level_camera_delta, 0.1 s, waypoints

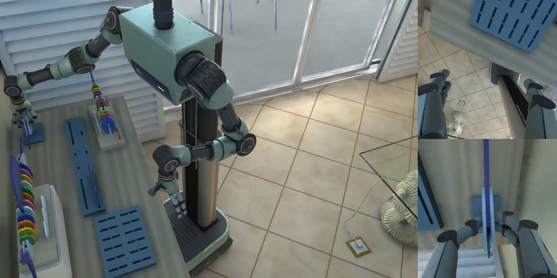R -832 1253 1297, -7 100 4, -92 -5 -38, 11, tips 0 -13 145, 12 15 146, -12 14 146. L -113 1155 803, 0 100 0, -66 0 75, 126, tips 0 75 145, 12 -74 147, -12 -74 147. Base. Camera 1375, 2 72 70, 100 -3 0

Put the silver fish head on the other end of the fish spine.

R500470500500499499489t500529483i500479490m500477489 L500500500500500500500 B499500500
